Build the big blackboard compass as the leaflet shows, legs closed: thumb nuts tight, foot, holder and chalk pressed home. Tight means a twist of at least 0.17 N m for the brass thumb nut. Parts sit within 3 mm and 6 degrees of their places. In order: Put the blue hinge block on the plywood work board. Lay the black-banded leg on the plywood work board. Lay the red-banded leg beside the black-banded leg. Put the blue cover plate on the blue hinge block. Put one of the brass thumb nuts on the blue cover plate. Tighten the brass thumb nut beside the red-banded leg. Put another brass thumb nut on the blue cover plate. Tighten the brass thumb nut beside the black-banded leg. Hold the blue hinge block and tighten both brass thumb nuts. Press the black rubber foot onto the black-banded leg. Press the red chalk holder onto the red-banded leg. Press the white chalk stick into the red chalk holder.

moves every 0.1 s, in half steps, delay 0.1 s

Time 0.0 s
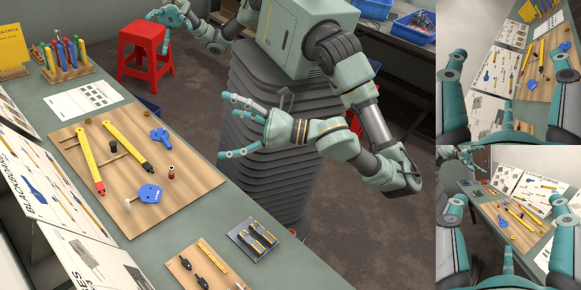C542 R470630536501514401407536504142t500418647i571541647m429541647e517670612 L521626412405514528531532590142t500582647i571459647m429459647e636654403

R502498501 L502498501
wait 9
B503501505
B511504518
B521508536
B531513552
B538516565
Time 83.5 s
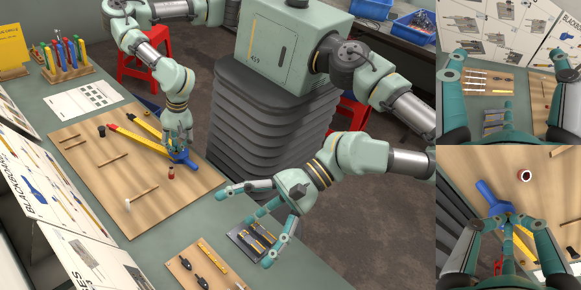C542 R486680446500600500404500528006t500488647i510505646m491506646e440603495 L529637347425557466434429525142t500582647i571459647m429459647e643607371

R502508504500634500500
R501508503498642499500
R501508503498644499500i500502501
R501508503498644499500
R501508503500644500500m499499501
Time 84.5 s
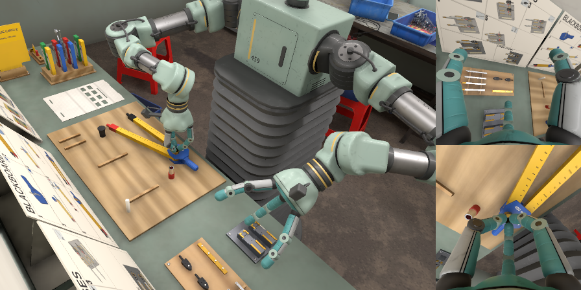C542 R487681446500600500562500578006t500488647i510505646m491506646e441622499 L529637347425557466434429525142t500582647i571459647m429459647e643607371

R498508503500646500500e512548507
R498510503500646500500e508532505
R498510503500644500500e505518503
R500510504500644500500e502506501
R500510504500644500500m497498501e502508501
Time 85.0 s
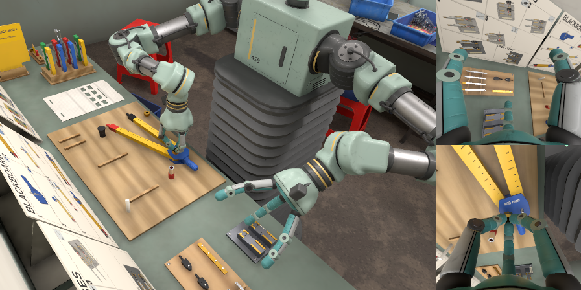C542 R487680446500600500599500487006t500488647i509505647m491506647e443629501 L529637347425557466434429525142t500582647i571459647m429459647e643607371

R500510504500644500500i502503501e504514500
R498510506500644500500
R498510506501620498500i502504502
R498510506503576499500m496498502
R498510506503534499500
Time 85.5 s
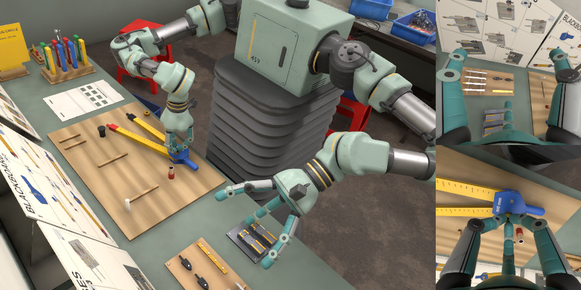C542 R487681446500600499542499409006t500488647i509506646m491506646e444633501 L529637347425557466434429525142t500582647i571459647m429459647e643607371

hold
Ri502503502
hold
R501508506m495498501
R500502504i503503502
R501494503500494500500
R501492503500454500500
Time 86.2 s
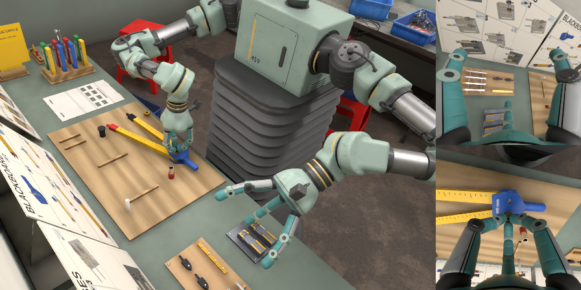C542 R486680446500600500539500408007t500488647i509506647m489504647e444633501 L529637347425557466434429525142t500582647i571459647m429459647e643607371

R501492503500410500500
R501494503500372500500i501500500m502501500
R501496503502360501500i499498499m503502499
R501498503500356500500i498498498
R501498503500356500500i498498499
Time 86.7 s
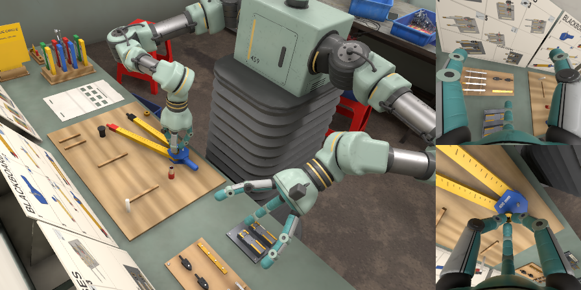C542 R487680446500600500589500455009t500488647i512507648m489505647e442626500 L529637347425557466434429525142t500582647i571459647m429459647e643607371

R501498503500354500500m501500500
R501496503500354500500
R501496503500354500500
R501496503500356500500
R499498502500356500500
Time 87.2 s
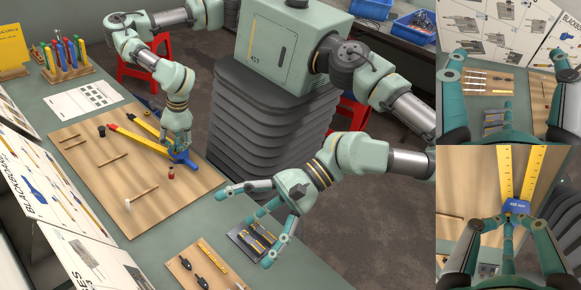C542 R487680446500600500578500563007t500488647i510506647m490505647e440613498 L529637347425557466434429525142t500582647i571459647m429459647e643607371

R499498502500356500500
R499498502500356500500
R501498503500354500500
R501498503500354500500
R501498503500354500500
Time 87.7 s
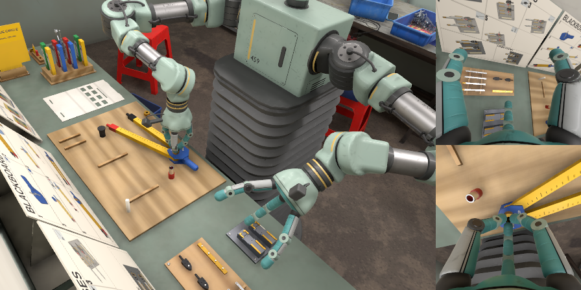C542 R487680446500600500485500599007t500488647i510506647m490505647e440602495 L529637347425557466434429525142t500582647i571459647m429459647e643607371

R501496503500356500500
R501496503500356500500
R501496503500356500500
R501498503500354500500
R501498503500354500500
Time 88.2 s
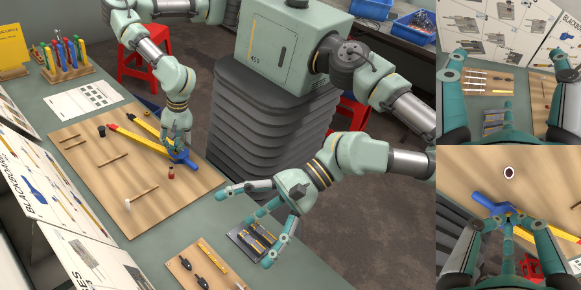C542 R487680446499600500411500546007t500488647i510506647m490505647e441595493 L529637347425557466434429525142t500582647i571459647m429459647e643607371

R501498503500354500500
R501498503500356500500
R501498503500356500500
R499498502500356500500
R498498503500354500500
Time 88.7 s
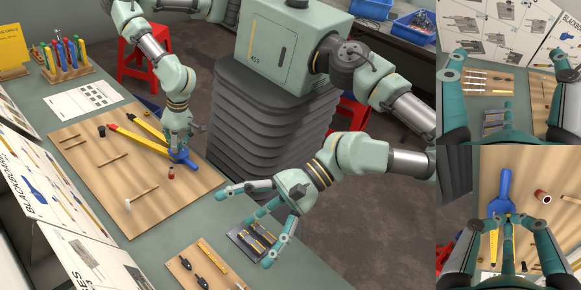C542 R487680446500600500415499447007t500488647i510506647m490505647e444586490 L529637347425557466434429525142t500582647i571459647m429459647e643607371

R499498502502354501500
R501498503502362501500
R500504504500402500500
R500512507500454500500
R500512507500528500500
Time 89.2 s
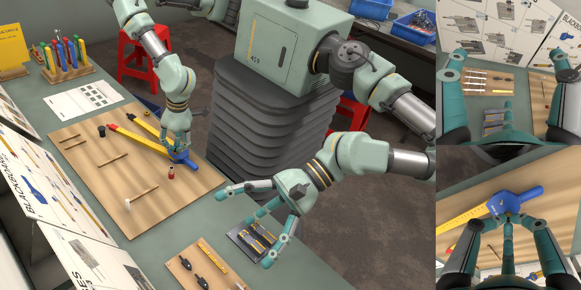C542 R487680446500600500492500400007t500488647i510506647m490505647e447579486 L529637347425557466434429525142t500582647i571459647m429459647e643607371

R500508507500586500500
R498508506501626498500
R500508504501642498500
R500508504501646498500
R501508506500646500500i500502501
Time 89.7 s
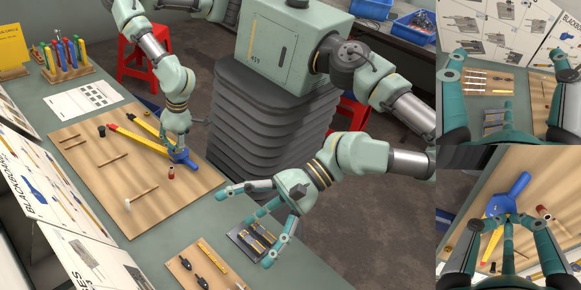C542 R486681446500600500433500426006t500488647i510504646m491506646e445584488 L529637347425557466434429525142t500582647i571459647m429459647e643607371

R501508506500646500500m499500501
R501508506500646500500
R501508506501646498500i500503501
R501508506499646497500
R501508506499646497500
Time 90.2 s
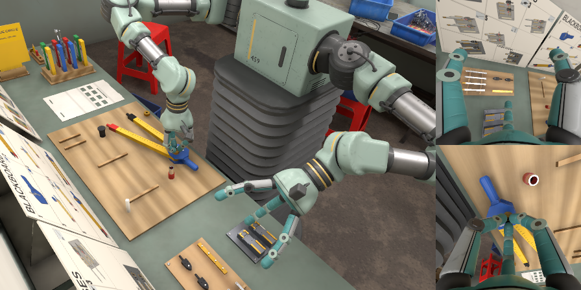C542 R486681446500600500404500529006t500488647i510505646m491506646e441594492 L529637347425557466434429525142t500582647i571459647m429459647e643607371

R501508506500646500500
R501508506500648500500i500503501m498500501
R501508506500648500500
R500508504500646500500
R500508504500646500500i500504501m498499501
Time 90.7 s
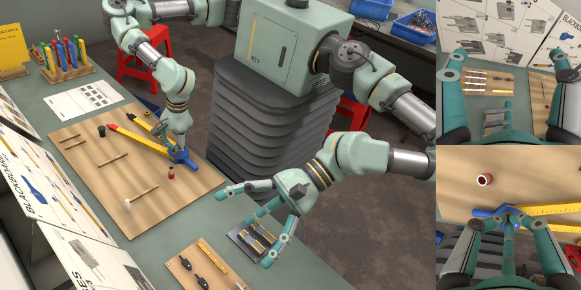C542 R486681446500600500475500597006t500488647i510505646m491506646e440604496 L529637347425557466434429525142t500582647i571459647m429459647e643607371

R500508504500646500500
R500508504498646499500
R500508504498646499500
R501508503500646500500
R501508503500648500500i501504502m498499502
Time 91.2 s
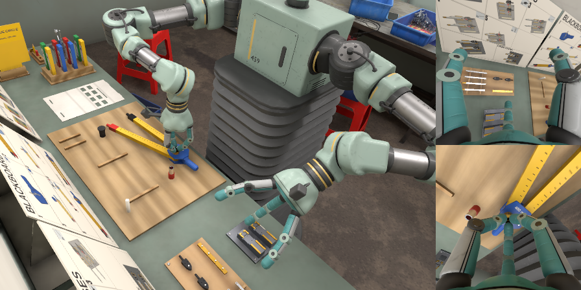C542 R487681446500600499570500571006t500488647i509505646m490506646e440614498 L529637347425557466434429525142t500582647i571459647m429459647e643607371

R501508503500648500500
R500508504500646500500
R500508504500646500500
R500508504500646500500m497499501
R500508504500646500500i501504501
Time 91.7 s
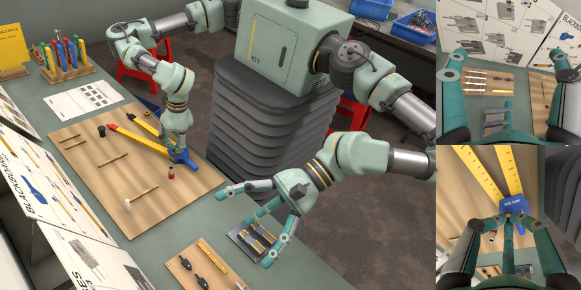C542 R487681446500600500597500477006t500488647i510505647m491506647e442625500 L529637347425557466434429525142t500582647i571459647m429459647e643607371

R500508504500646500500m496499501
R500508504500640500500i502504501
R500508504500602500500
Ri502504502
hold
